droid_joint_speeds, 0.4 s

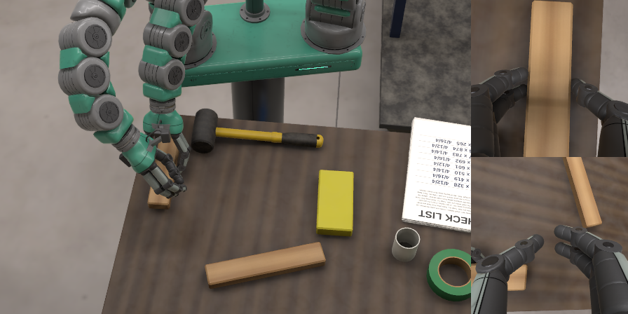R joints 33 9 -8 20 54 27 -37, 658 -247 142, 27 57 -78, 96 -10 26, 12, tips 0 -15 146, 12 14 146, -12 14 146. L joints -23 8 -30 19 37 16 125, 527 -282 23, 49 -10 -86, -19 -98 0, 47, tips 0 32 146, 12 -32 147, -12 -32 147. Camera 1566 -163 1499, -58 3 -82, 10 99 -4

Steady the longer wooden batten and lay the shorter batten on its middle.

[0.00, 0.00, 0.00, 0.00, 0.00, 0.00, 0.00, 0.91, 0.000, 0.000, 0.000, 0.000, 0.000, 0.000, 0.000, 0.000, 0.000, 0.01, -0.01, 0.00, 0.00, 0.00, 0.01, 0.00, 0.77, 0.000, -0.036, -0.014, 0.000, 0.032, -0.008, 0.000, 0.032, -0.008]
